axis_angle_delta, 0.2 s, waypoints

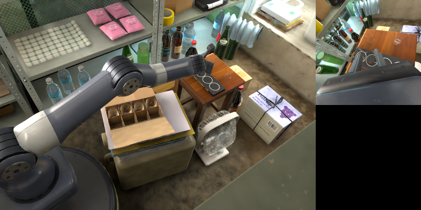R 887 18 512, 71 31 -63, 41 -91 1, 38. Base. Camera 149 -454 1298, 42 43 -80, 75 -65 5

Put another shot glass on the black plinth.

position: 0.1 0.0 0.0; rotation: -0.96 0.27 0.00 0.1; gripper: 5.3
base: 0.0 0.0 0.0
